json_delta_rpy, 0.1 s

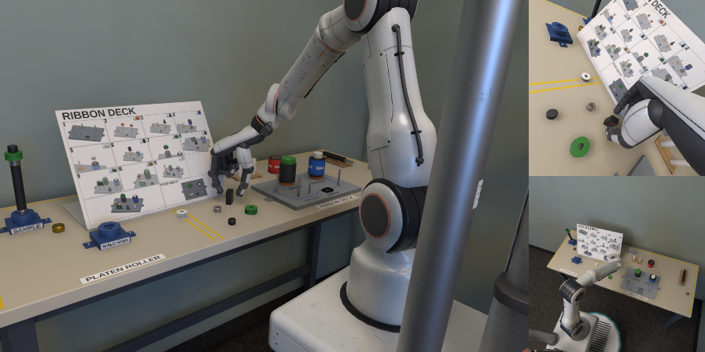R 616 -89 46, 1 -1 -100, 85 53 0, 21, tips 22 37 176, 22 96 178, 9 62 105, -14 57 94, -30 56 85. Base. Camera -204 604 450, 67 -67 -32, -70 -71 5

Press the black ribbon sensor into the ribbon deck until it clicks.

{"arm": {"position": {"x": -0.3, "y": 0.2, "z": -2.7}, "grip": 0.08, "thumb": {"thumb_x": -1.0, "thumb_y": -11.7, "thumb_z": 3.0}, "index": {"index_x": -2.0, "index_y": 14.1, "index_z": 3.8}, "middle": {"middle_x": -1.0, "middle_y": 0.0, "middle_z": 3.0}, "ring": {"ring_x": 0.0, "ring_y": 0.0, "ring_z": 1.9}, "little": {"little_x": 0.1, "little_y": 0.0, "little_z": 2.9}}}
